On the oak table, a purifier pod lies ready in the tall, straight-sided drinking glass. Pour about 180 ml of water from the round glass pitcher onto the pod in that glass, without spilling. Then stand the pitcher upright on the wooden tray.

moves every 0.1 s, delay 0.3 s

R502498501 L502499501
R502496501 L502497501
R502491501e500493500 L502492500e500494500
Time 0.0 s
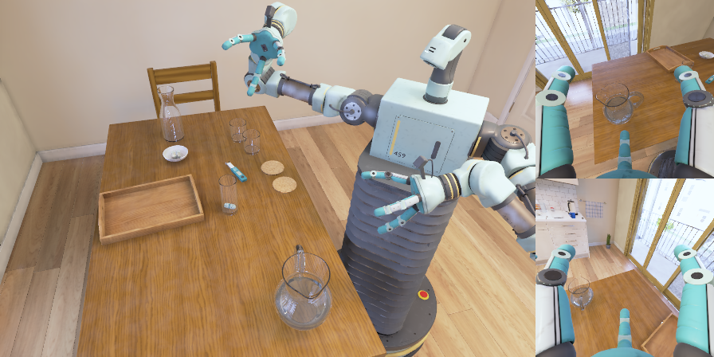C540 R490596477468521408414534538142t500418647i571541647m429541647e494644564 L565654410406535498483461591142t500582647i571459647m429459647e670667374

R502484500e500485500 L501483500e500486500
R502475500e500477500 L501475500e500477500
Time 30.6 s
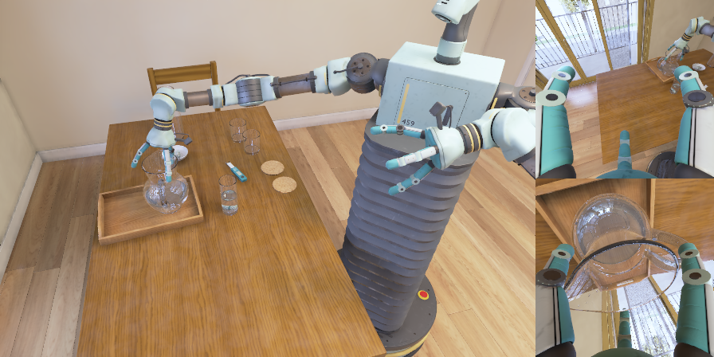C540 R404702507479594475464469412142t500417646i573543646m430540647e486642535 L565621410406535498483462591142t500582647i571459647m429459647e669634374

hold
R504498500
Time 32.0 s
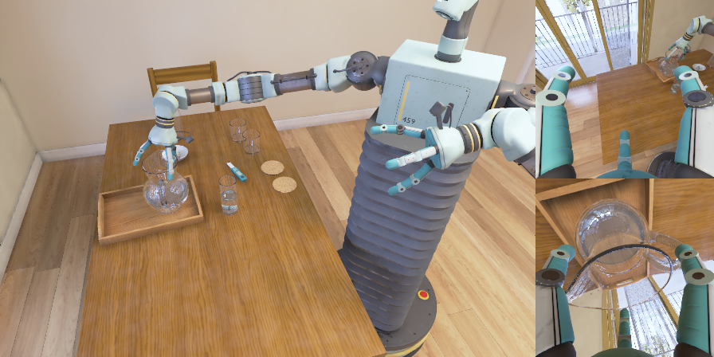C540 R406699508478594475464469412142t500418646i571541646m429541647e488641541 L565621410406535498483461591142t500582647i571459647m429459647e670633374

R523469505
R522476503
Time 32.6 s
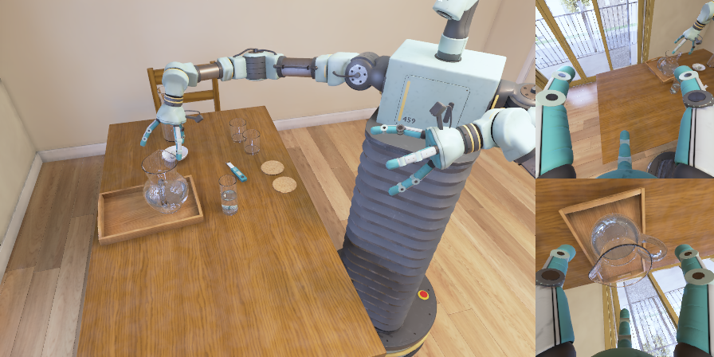C540 R415681512478594475464469412142t500418646i571541646m429541647e491629559 L565621410406535498483461591142t500582647i571459647m429459647e670633374

hold
hold
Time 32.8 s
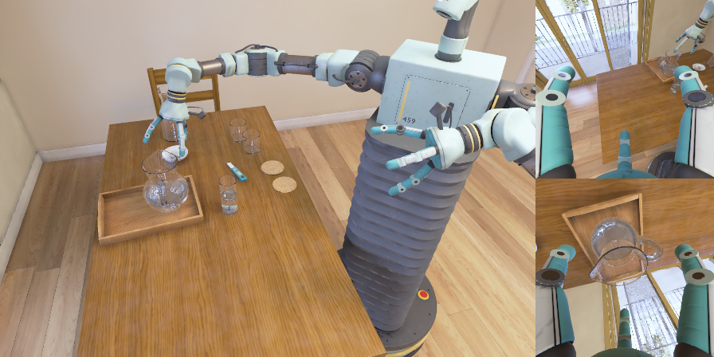C540 R418678512478595475464469412142t500418646i571541646m429541647e493628561 L565621410406535498483461591142t500582647i571459647m429459647e670633374

hold
hold
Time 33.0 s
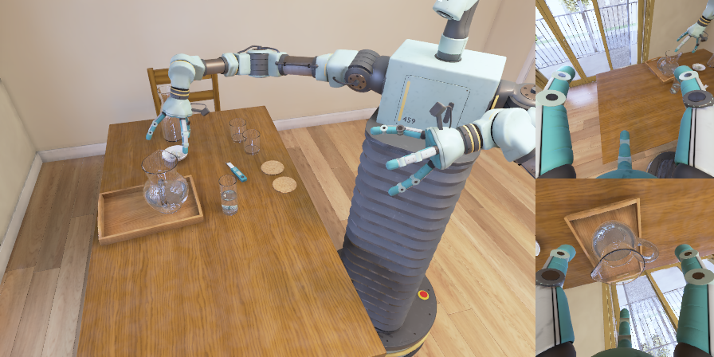C540 R421675512479594475464469412142t500418646i571541646m429541647e494630563 L565621410406535498483461591142t500582647i571459647m429459647e670633374

hold
hold
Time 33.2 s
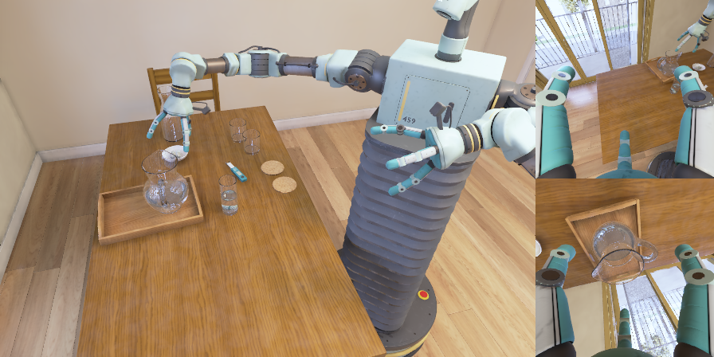C540 R422675512479594475464469412142t500418646i571541646m429541647e494630563 L565621410406535498483461591142t500582647i571459647m429459647e670633374

hold
hold
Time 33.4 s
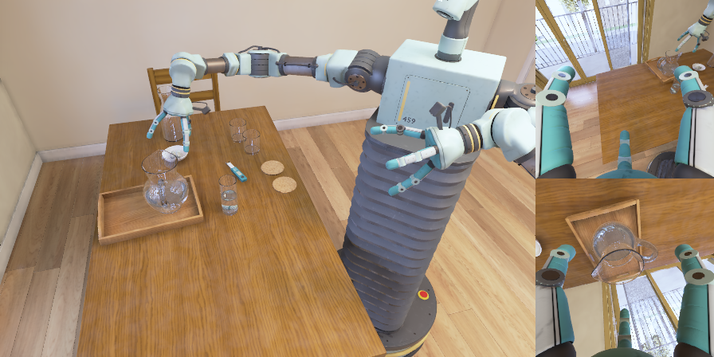C540 R422675512479595475464469412142t500418646i571541646m429541647e494630563 L565621410406535498483461591142t500582647i571459647m429459647e670633374

hold
hold
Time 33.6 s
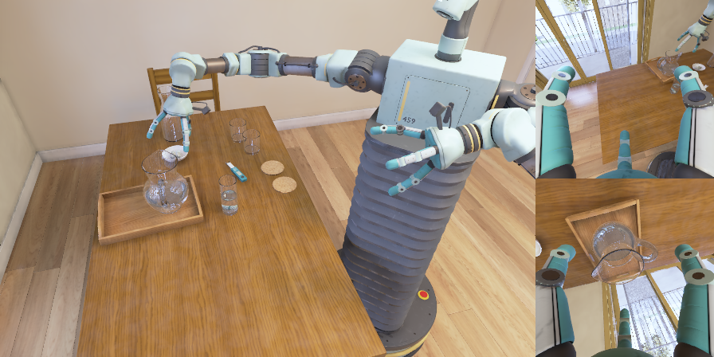C540 R422675512479595475464469412142t500418646i571541646m429541647e494630563 L565621410406535498483461591142t500582647i571459647m429459647e670633374

hold
hold
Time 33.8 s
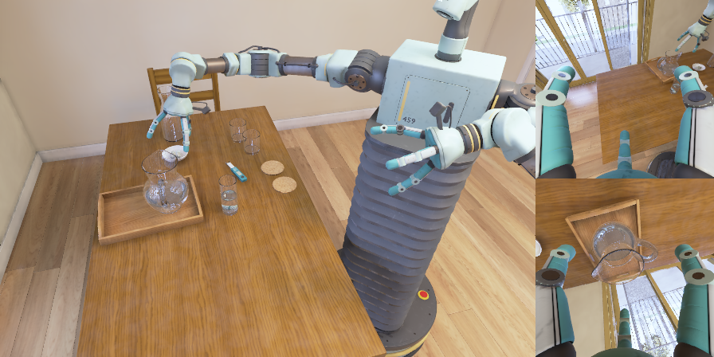C540 R422675512479595475464469412142t500418646i571541646m429541647e494630563 L565621410406535498483461591142t500582647i571459647m429459647e670633374

hold
hold
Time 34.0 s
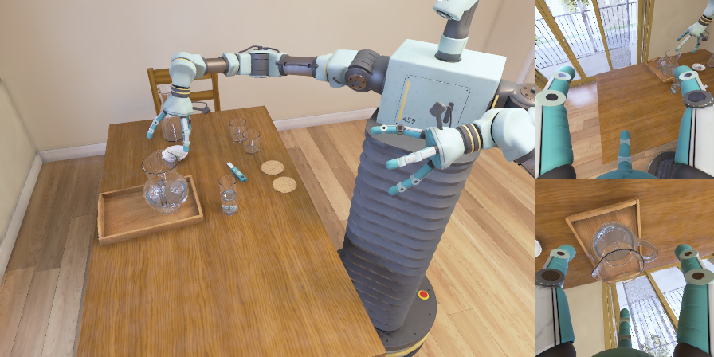C540 R422675512479595475464469412142t500418646i571541646m429541647e494630563 L565621410406535498483461591142t500582647i571459647m429459647e670633374

hold
hold
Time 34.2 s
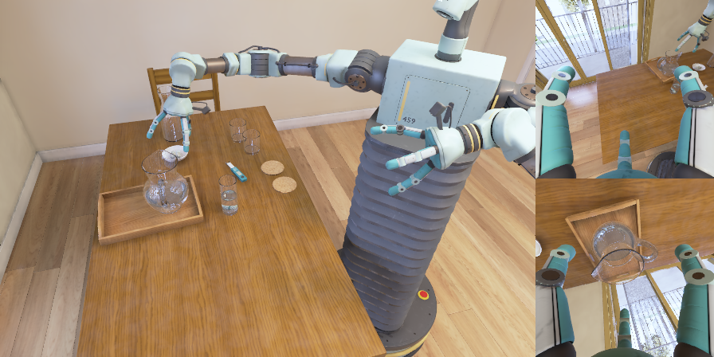C540 R422675512479595475464469412142t500418646i571541646m429541647e494630563 L565621410406535498483461591142t500582647i571459647m429459647e670633374

hold
hold
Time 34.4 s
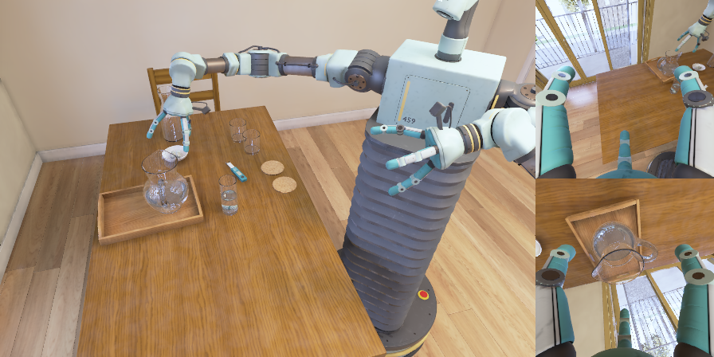C540 R422675512479595475464469412142t500418646i571541646m429541647e494630563 L565621410406535498483461591142t500582647i571459647m429459647e670633374

hold
hold
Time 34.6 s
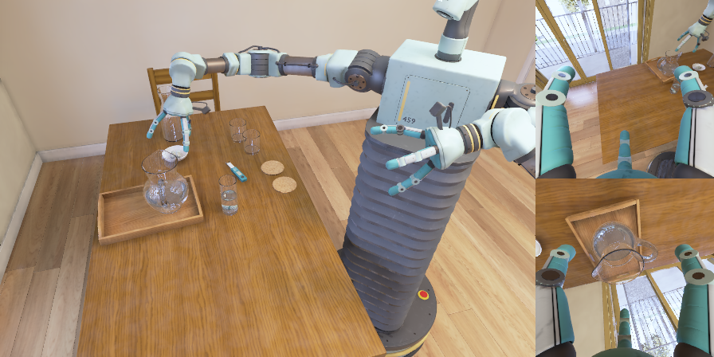C540 R422675512479595475464469412142t500418646i571541646m429541647e494630563 L565621410406535498483461591142t500582647i571459647m429459647e670633374

done
